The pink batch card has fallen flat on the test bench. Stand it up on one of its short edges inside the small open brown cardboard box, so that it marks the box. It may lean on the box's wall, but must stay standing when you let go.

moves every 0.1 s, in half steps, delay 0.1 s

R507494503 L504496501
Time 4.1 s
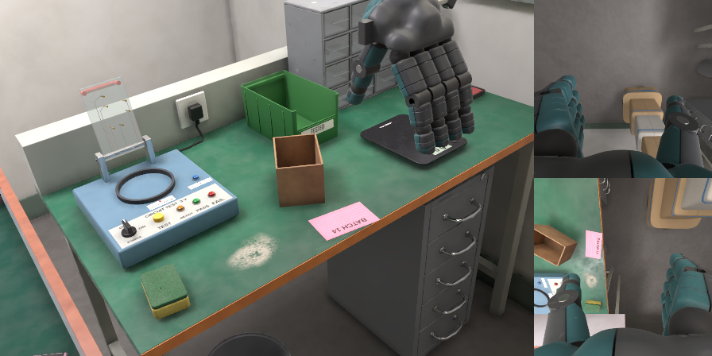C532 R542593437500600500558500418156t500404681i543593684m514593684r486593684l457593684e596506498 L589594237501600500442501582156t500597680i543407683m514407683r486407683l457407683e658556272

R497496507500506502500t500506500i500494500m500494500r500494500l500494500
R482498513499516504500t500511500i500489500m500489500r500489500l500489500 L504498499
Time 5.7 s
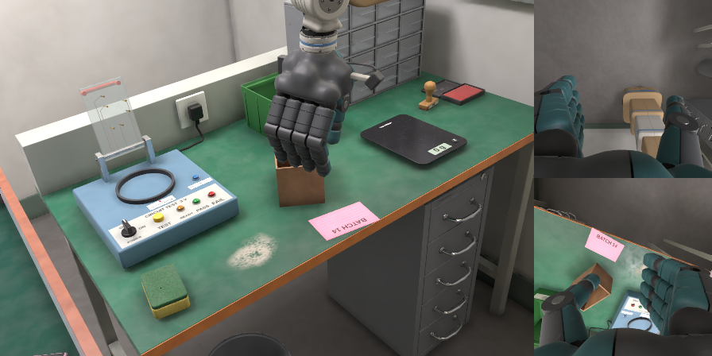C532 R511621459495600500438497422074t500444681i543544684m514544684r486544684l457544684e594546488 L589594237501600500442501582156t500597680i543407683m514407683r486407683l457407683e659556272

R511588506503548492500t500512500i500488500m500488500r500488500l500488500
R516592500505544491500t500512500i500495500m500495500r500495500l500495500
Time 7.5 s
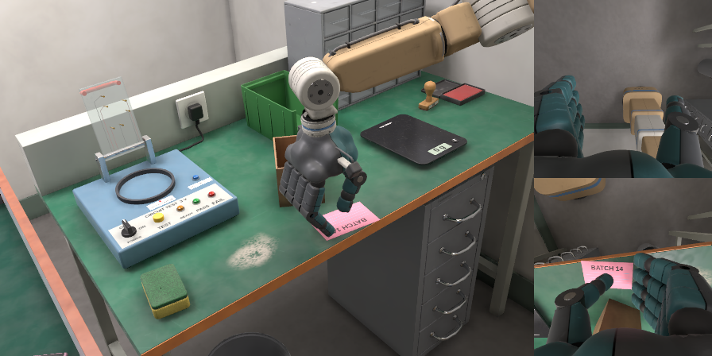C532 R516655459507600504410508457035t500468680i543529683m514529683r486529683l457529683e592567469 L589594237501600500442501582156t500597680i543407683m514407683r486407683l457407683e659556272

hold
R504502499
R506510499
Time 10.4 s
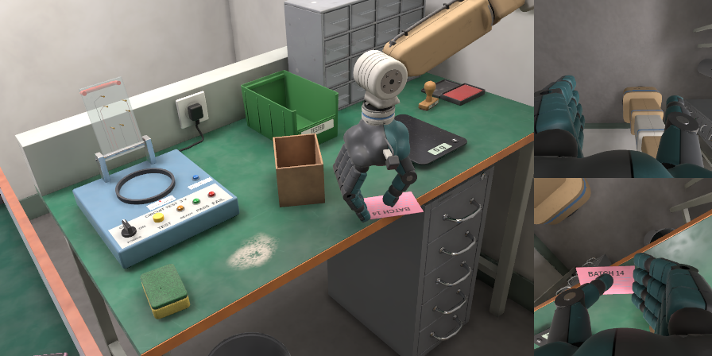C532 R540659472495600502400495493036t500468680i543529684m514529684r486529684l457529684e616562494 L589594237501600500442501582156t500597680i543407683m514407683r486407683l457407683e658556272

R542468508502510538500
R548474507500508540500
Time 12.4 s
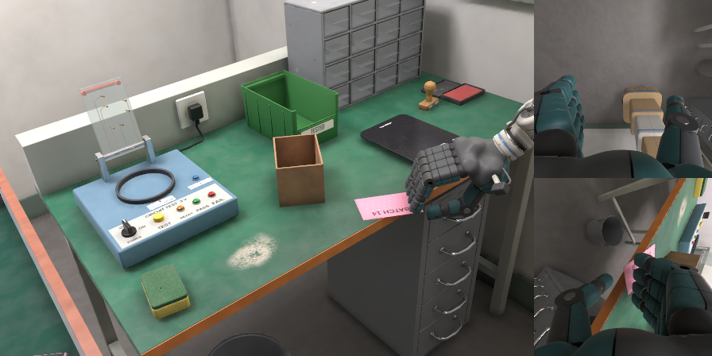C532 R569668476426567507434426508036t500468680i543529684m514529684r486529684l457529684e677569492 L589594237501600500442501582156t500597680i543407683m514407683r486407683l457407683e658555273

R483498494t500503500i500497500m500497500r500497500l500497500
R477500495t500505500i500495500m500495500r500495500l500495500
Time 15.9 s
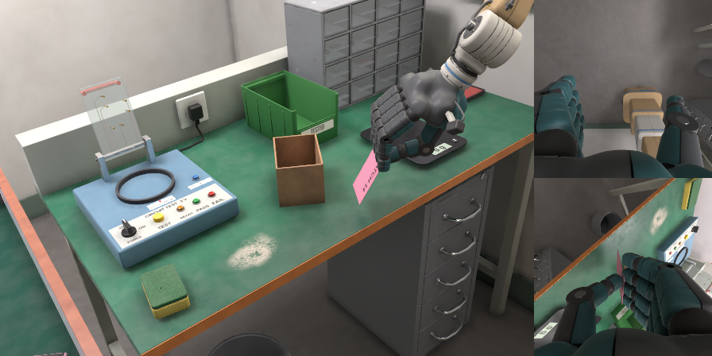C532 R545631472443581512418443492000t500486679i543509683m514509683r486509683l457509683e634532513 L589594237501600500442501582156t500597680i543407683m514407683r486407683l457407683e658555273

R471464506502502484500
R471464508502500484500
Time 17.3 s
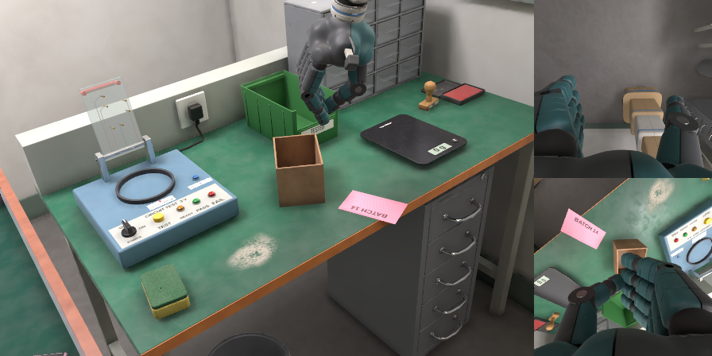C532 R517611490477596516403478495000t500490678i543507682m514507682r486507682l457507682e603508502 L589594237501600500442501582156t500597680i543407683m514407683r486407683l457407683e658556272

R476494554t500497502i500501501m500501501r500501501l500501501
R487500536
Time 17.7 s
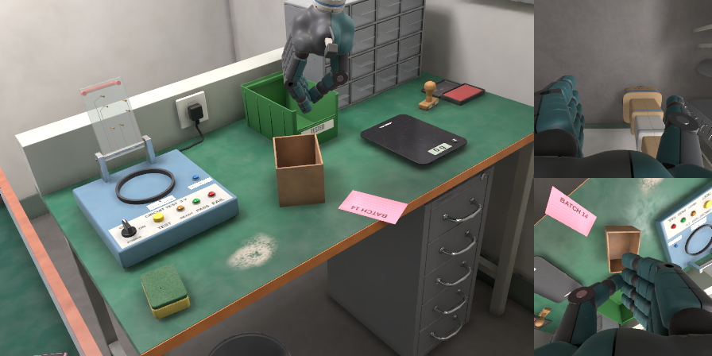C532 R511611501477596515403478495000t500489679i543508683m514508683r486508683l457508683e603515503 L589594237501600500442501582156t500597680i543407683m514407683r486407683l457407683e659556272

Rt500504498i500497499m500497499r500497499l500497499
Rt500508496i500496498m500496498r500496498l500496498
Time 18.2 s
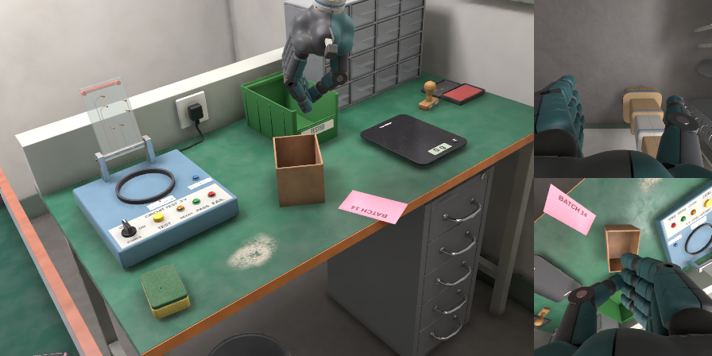C532 R511611501477596516403477494000t500490678i543506683m514506683r486506683l457506683e603515503 L589594237501600500442501582156t500597680i543407683m514407683r486407683l457407683e659556272

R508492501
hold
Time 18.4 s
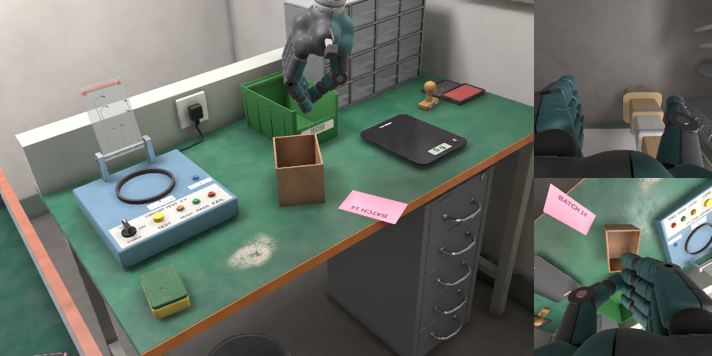C532 R511611501477596516403477495000t500489679i543507683m514507683r486507683l457507683e603515503 L589594237501600500442501582156t500597680i543407683m514407683r486407683l457407683e658556272

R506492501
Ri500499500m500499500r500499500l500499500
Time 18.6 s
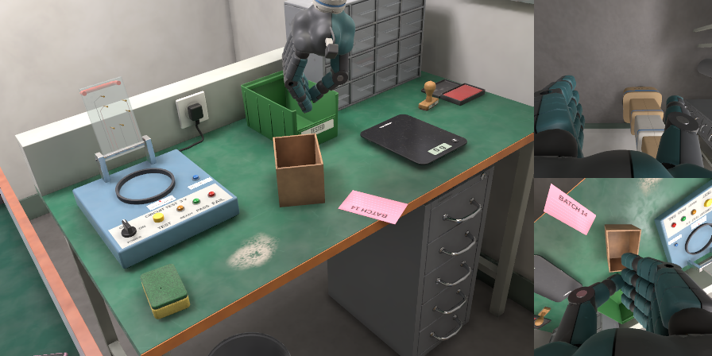C532 R511610501477596516403477494000t500489679i543508683m514508683r486508683l457508683e603514503 L589594237501600500443501582156t500597680i543407683m514407683r486407683l457407683e658556272

hold
R510498499498506502500t500498500i500501500m500501500r500501500l500501500
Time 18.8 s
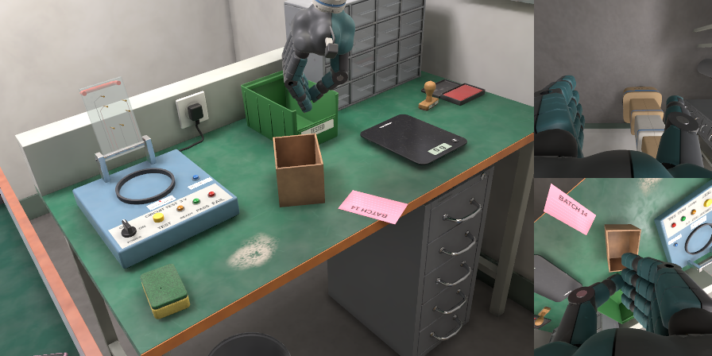C532 R511610501477596516403477494000t500489679i543508683m514508683r486508683l457508683e603514503 L589594237501600500442501582156t500597680i543407683m514407683r486407683l457407683e659556272

R516504496494518503500t500490501i500510501m500510501r500510501l500510501
R521512493490532501500t500482501i500515500m500513500r500513500l500515500
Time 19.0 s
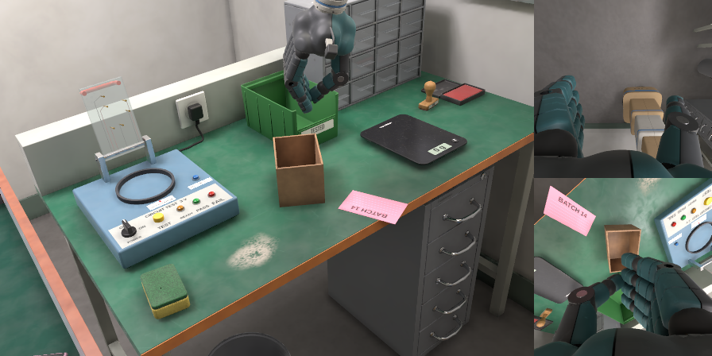C532 R512611501477596516403477498000t500488679i543508683m514508683r486508683l457508683e603514503 L589594237501600500442501582156t500597680i543407683m514407683r486407683l457407683e659556272

R527518488486542502500t500481501i500515500m500520500r500520500l500515500
R532522485484550502500i500514500m500514500r500514500l500514500
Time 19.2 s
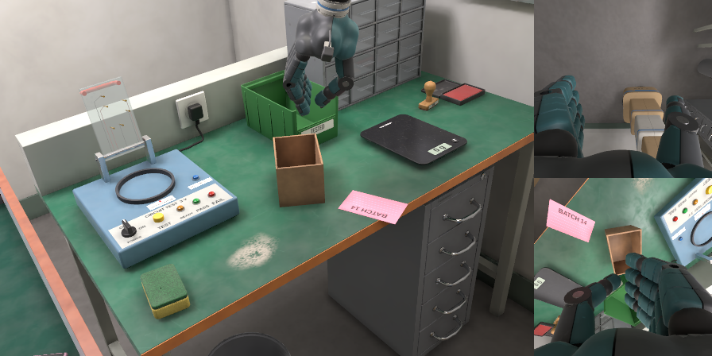C532 R514613500478597515404476513012t500479680i543518683m514518683r486518683l457518683e604515503 L589594237501600500442501582156t500597680i543407683m514407683r486407683l457407683e659556272

R536524483482556503500t500491500
R538528482482560503500
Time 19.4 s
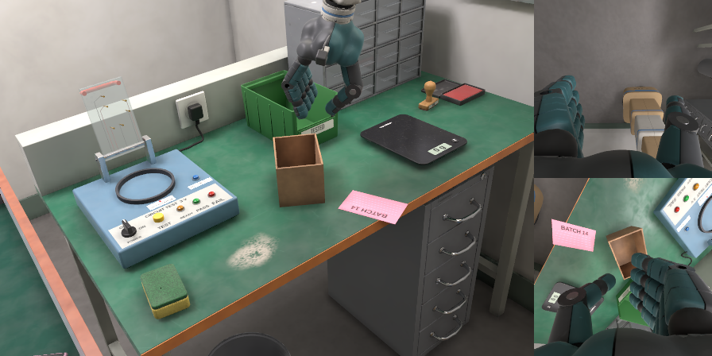C532 R517616498480597513409477534030t500471680i543526683m514526683r486526683l457526683e605516504 L589594237501600500442501582156t500597680i543407683m514407683r486407683l457407683e659556272

R538528482484560500500
R538526482484560500500
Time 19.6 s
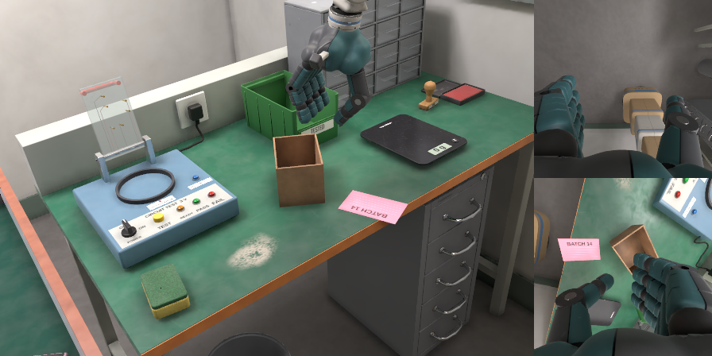C532 R521620496482598510419479555034t500469680i543529684m514529684r486529684l457529684e606518504 L589594237501600500442501582156t500597680i543407683m514407683r486407683l457407683e659556272

R538526480484560498500
R538526482484560498500
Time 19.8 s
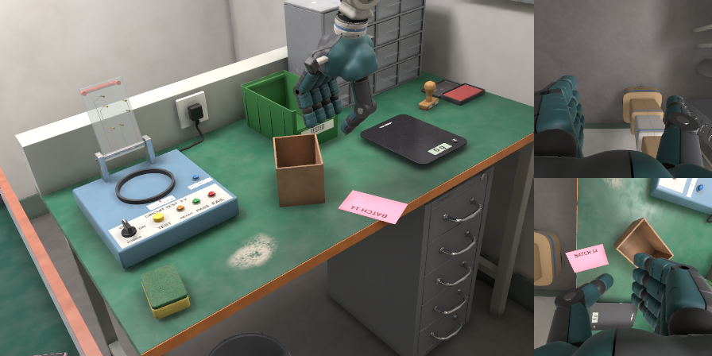C532 R524624494484598508434484574035t500468680i543529684m514529684r486529684l457529684e607520505 L589594237501600500442501582156t500597680i543407683m514407683r486407683l457407683e658556272

R538526482486562498500
R538526484486562498500
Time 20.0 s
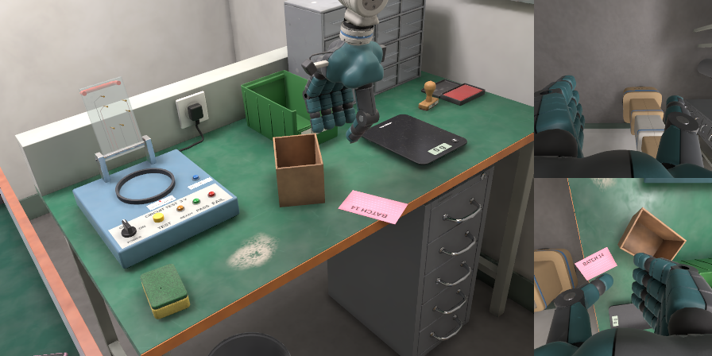C532 R528627492487599505453489588035t500468680i543529684m514529684r486529684l457529684e609522505 L589594237501600500442501582156t500597680i543407683m514407683r486407683l457407683e658556272

R538528482485560496500
R536530483487560496500
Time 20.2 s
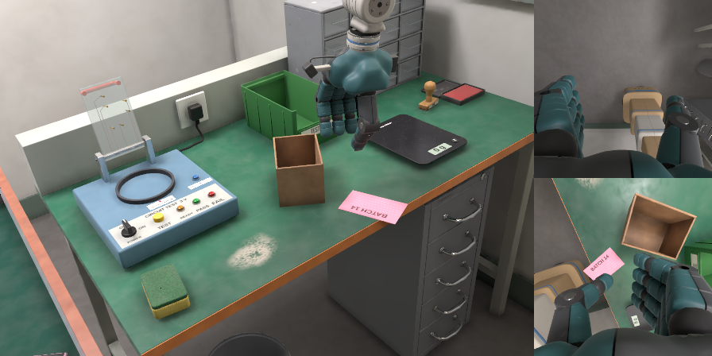C532 R532631490489599503475495597035t500468680i543529684m514529684r486529684l457529684e610524506 L589594237501600500442501582156t500597680i543407683m514407683r486407683l457407683e658556272

R536532483489562496500
R536536485489562496500
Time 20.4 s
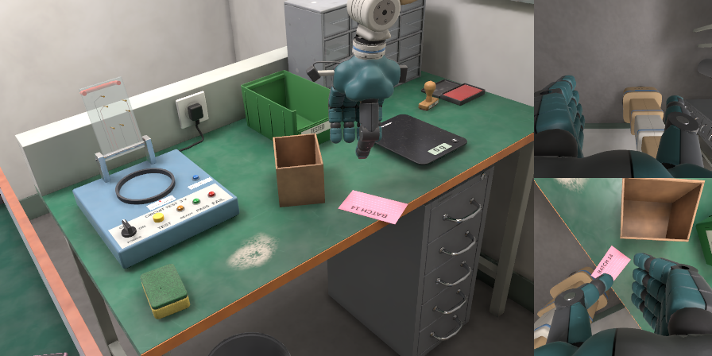C532 R535635488491600500499500600035t500468680i543529684m514529684r486529684l457529684e612528506 L589594237501600500442501582156t500597680i543407683m514407683r486407683l457407683e658556272

R536540483489560494500
R534548483489556494500
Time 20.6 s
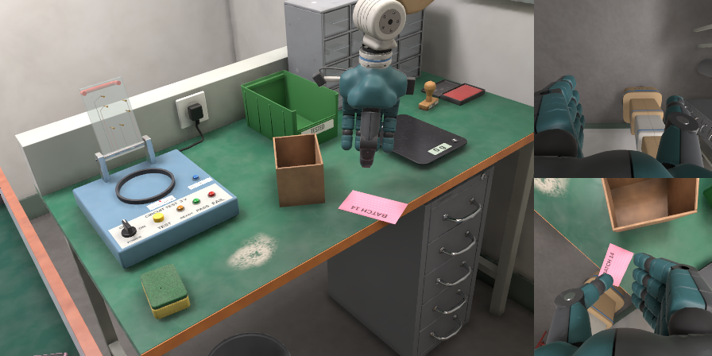C532 R539640486493600498522504597035t500468680i543529684m514529684r486529684l457529684e614532507 L589594237501600500442501582156t500597680i543407683m514407683r486407683l457407683e658556272

R530558482491548495500
R524558484495534495500
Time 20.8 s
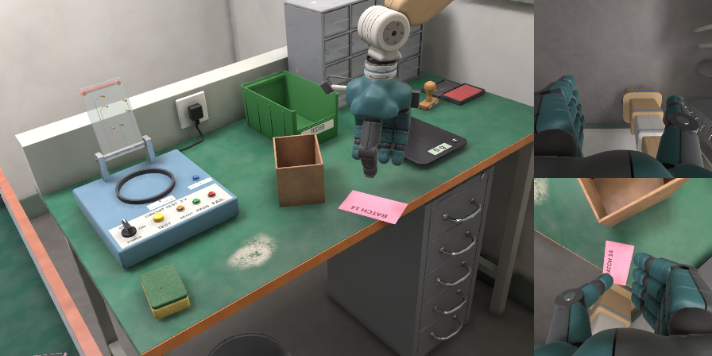C532 R542646484495600495542507590035t500468680i543529684m514529684r486529684l457529684e617537506 L589594237501600500442501582156t500597680i543407683m514407683r486407683l457407683e658556272

R516548486497518496500
R511528490
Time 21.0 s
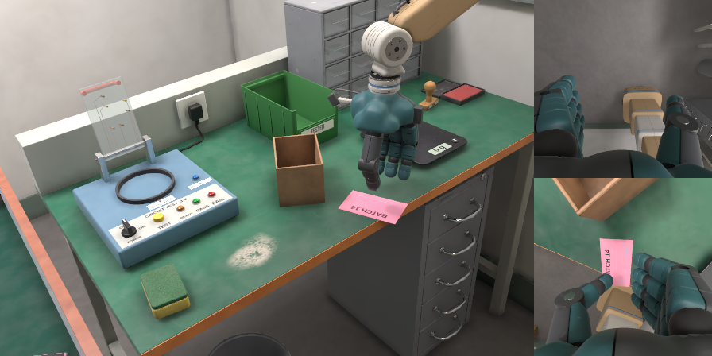C532 R544651483496600494551508586035t500468680i543529684m514529684r486529684l457529684e619545504 L589594237501600500442501582156t500597680i543407683m514407683r486407683l457407683e658556272

R508508497
R504498499
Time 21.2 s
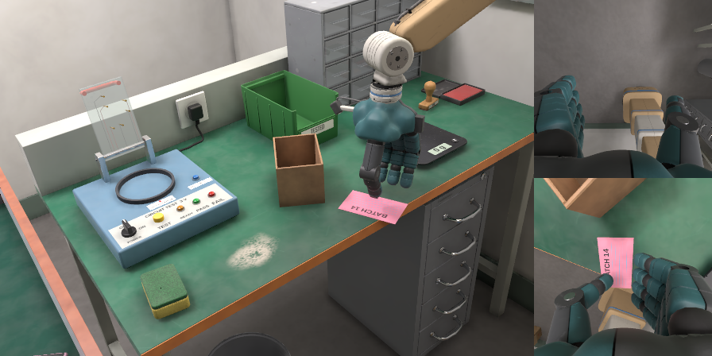C532 R545656481496600493553508584035t500468680i543529684m514529684r486529684l457529684e620550503 L589594237501600500442501582156t500597680i543407683m514407683r486407683l457407683e658556272

hold
hold
hold
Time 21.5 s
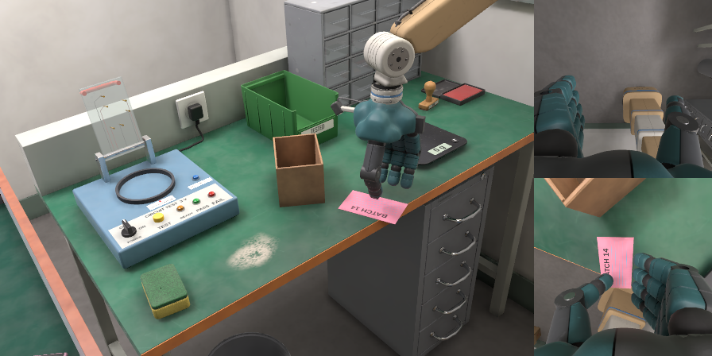C532 R545656481496600493553508585035t500468680i543529684m514529684r486529684l457529684e620550502 L589594237501600500442501582156t500597680i543407683m514407683r486407683l457407683e658556272

hold
R500496500
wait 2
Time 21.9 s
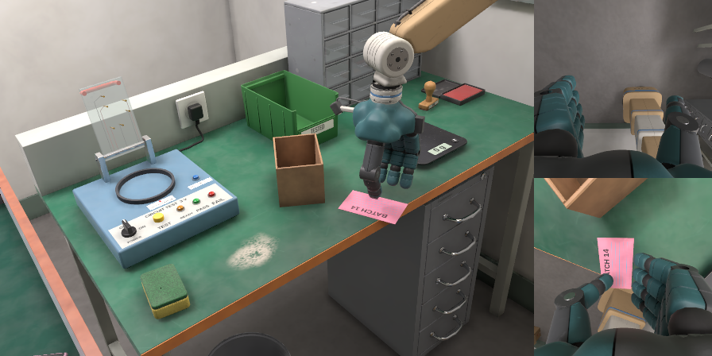C532 R545656482496600493553508585035t500468680i543529684m514529684r486529684l457529684e620550502 L589594237501600500442501582156t500597680i543407683m514407683r486407683l457407683e658556272

hold
R502500498
R500506498
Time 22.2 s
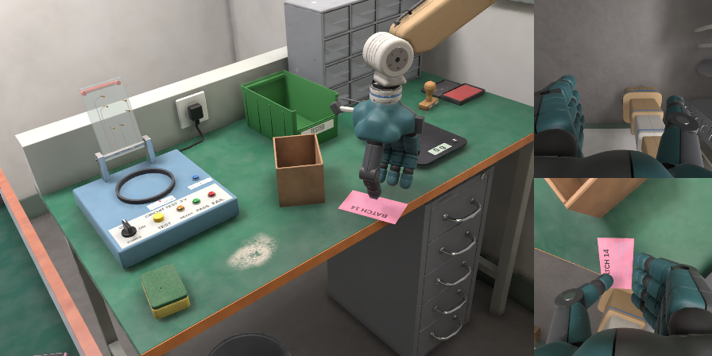C532 R545656482496600493553508585035t500468680i543529684m514529684r486529684l457529684e620550502 L589594237501600500442501582156t500597680i543407683m514407683r486407683l457407683e658556272

R498512498
R498520498
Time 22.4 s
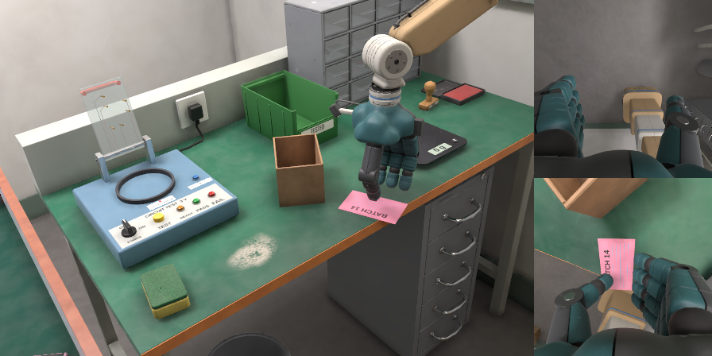C532 R544657481496600493553508585035t500468680i543529684m514529684r486529684l457529684e620552502 L589594237501600500442501582156t500597680i543407683m514407683r486407683l457407683e658556272

R497522496
R499518496
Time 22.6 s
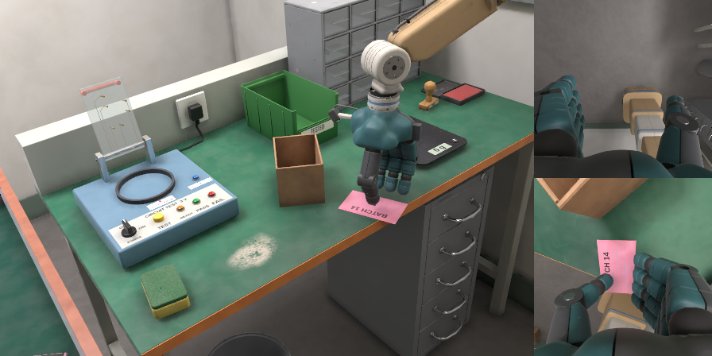C532 R544660481496600493553508585035t500468680i543529684m514529684r486529684l457529684e619555500 L589594237501600500442501582156t500597680i543407683m514407683r486407683l457407683e658556272

R499510492
R494504485
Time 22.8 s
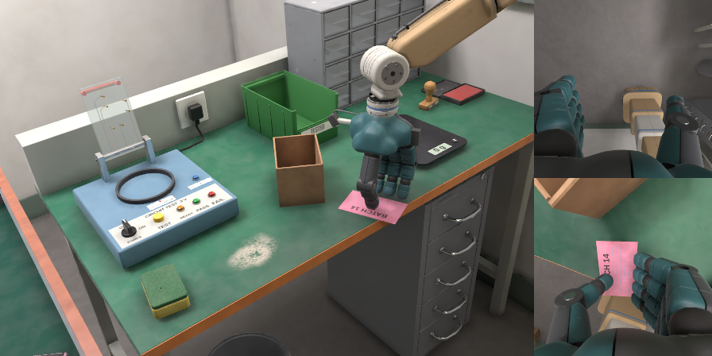C532 R543663481496600493553508585035t500468680i543529684m514529684r486529684l457529684e619557498 L589594237501600500442501582156t500597680i543407683m514407683r486407683l457407683e658556272

R486500476500506500500
R479500465500514500500
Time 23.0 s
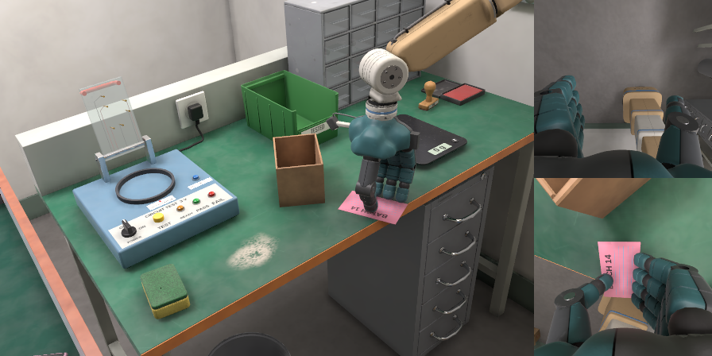C532 R542663479496600493553508584035t500468680i543529684m514529684r486529684l457529684e619559497 L589594237501600500442501582156t500597680i543407683m514407683r486407683l457407683e658556272

R476500459500518500500
R471500456500520500500
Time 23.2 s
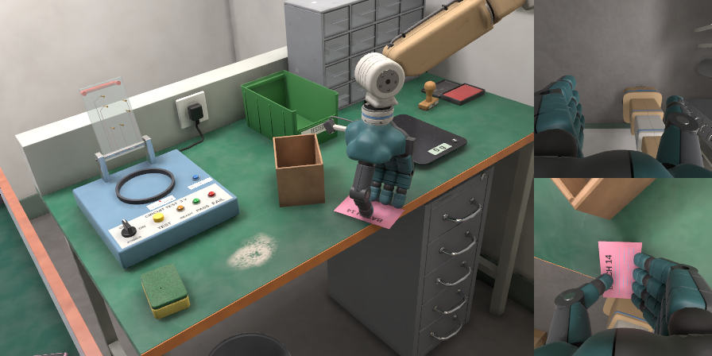C532 R539664474496600493559508581036t500468680i543529684m514529684r486529684l457529684e617561495 L589594237501600500442501582156t500597680i543407683m514407683r486407683l457407683e658556272

R474500461500518500500
R479498469500512500500
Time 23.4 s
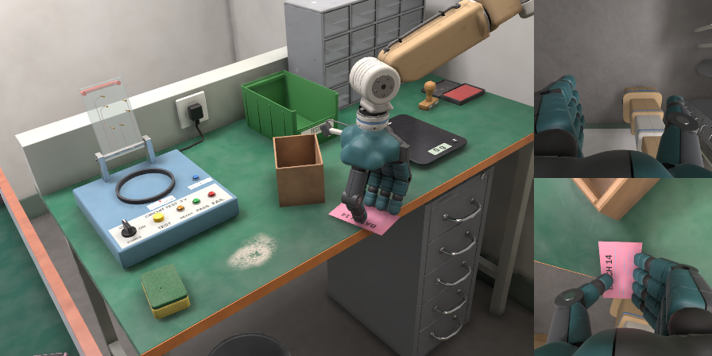C532 R536664470496600494565507576036t500468680i543529684m514529684r486529684l457529684e615564491 L589594237501600500442501582156t500597680i543407683m514407683r486407683l457407683e658556272

R487498482500508500500
hold
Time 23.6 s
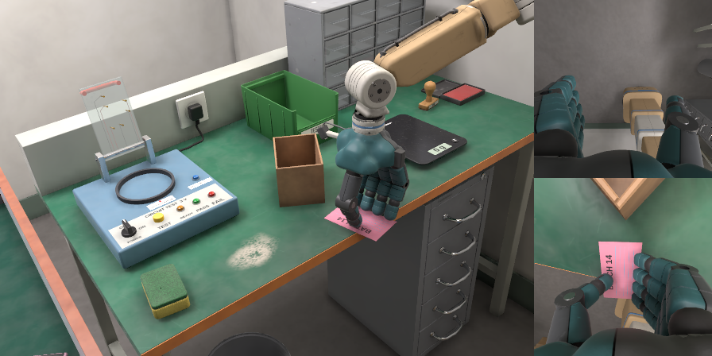C532 R534664467495600495568507573036t500468680i543529684m514529684r486529684l457529684e613566489 L589594237501600500442501582156t500597680i543407683m514407683r486407683l457407683e658556273

R502496498
hold
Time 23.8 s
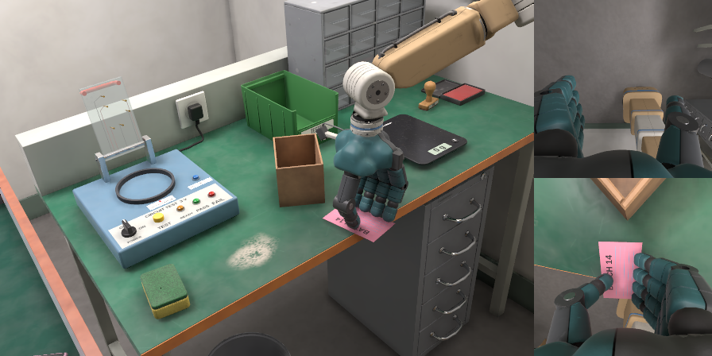C532 R533664467495600495569507572036t500468680i543529684m514529684r486529684l457529684e612567488 L589594237501600500442501582156t500597680i543407683m514407683r486407683l457407683e658556273

hold
hold
R507488505503494504500
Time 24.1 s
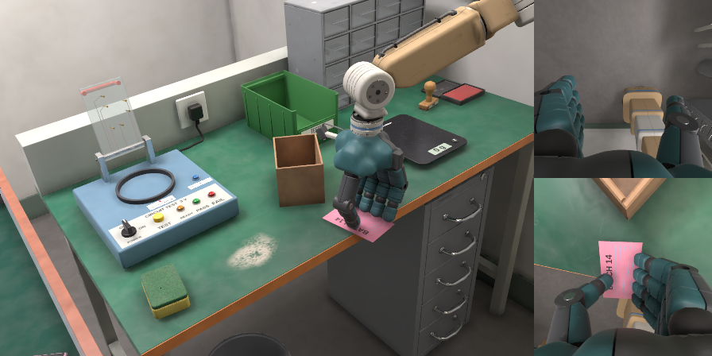C532 R533664467495600495569507573036t500468680i543529684m514529684r486529684l457529684e612567488 L589594237501600500442501582156t500597680i543407683m514407683r486407683l457407683e658556273

R512480510505488505500
R512476510512476510500
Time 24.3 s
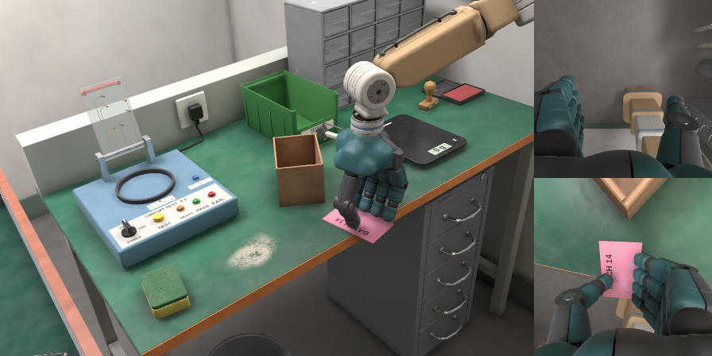C532 R533664467495600495568507573036t500468680i543529684m514529684r486529684l457529684e613566489 L589594237501600500442501582156t500597680i543407683m514407683r486407683l457407683e658556272

R509474505518464515500
R506472499525456517500
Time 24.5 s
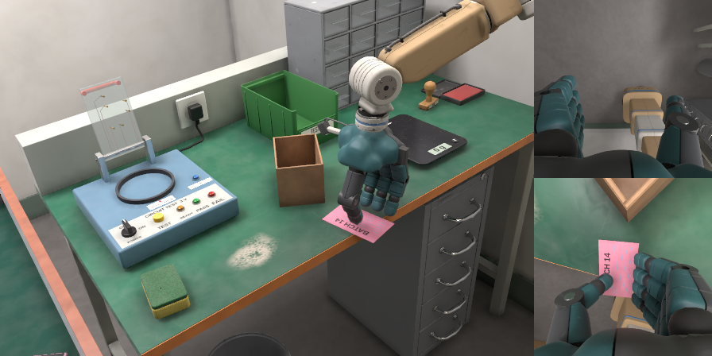C532 R534661468491600499560506579036t500468680i543529684m514529684r486529684l457529684e615564491 L589594237501600500442501582156t500597680i543407683m514407683r486407683l457407683e658556272

R505472495529452516500
R506474489533450515500
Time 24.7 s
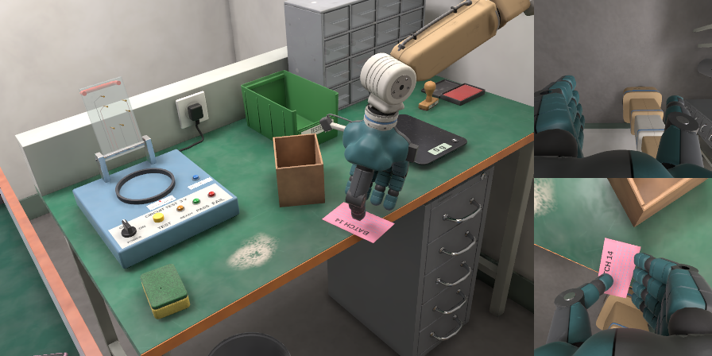C532 R535658469484599506546502589036t500468680i543529684m514529684r486529684l457529684e618563493 L589594237501600500442501582156t500597680i543407683m514407683r486407683l457407683e658556272

R508476487536452513500
R510480482538454511500
